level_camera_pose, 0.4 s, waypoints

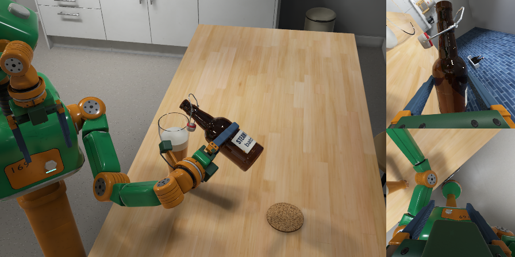R -343 599 683, 0 100 0, -85 0 -52, 80. L 60 661 781, 59 2 81, 36 -90 -24, 76. Camera 1828, -2 63 78, 100 3 0
R414650421500600500415500448080 L515665445559502581536410476076

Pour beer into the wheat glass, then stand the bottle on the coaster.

L520673442560503580555426462066
